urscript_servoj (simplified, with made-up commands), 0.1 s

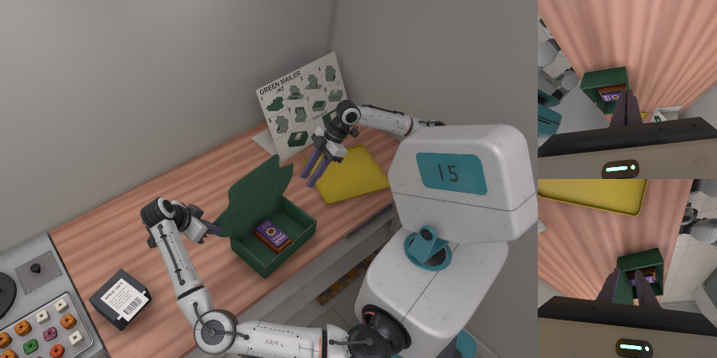R joints 88 48 -70 96 104 -82 -15, 509 -141 150, 13 47 -87, -91 41 9, 36. L joints 87 38 -62 59 108 -98 -65, 573 202 157, -3 -57 -82, 100 -3 -2, 2. Torso joints 314. Base. Camera 2 571 1108, 47 -48 -74, -72 -69 0
right: servoj([1.5414, 0.8407, -1.2187, 1.6798, 1.8084, -1.4398, -0.2580])
right: rq_move(184)
left: servoj([1.5099, 0.6627, -1.0903, 1.0357, 1.8820, -1.7184, -1.1365])
left: rq_move(251)
set_torso([0.314])
set_base([0.000, 0.000, 0.0000])

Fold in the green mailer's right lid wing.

right: servoj([1.5116, 0.7758, -1.1739, 1.4309, 1.8855, -1.5124, -0.6722])
left: servoj([1.5100, 0.6619, -1.0904, 1.0335, 1.8825, -1.7196, -1.1380])
left: rq_move(255)
set_base([0.000, 0.000, -0.0001])
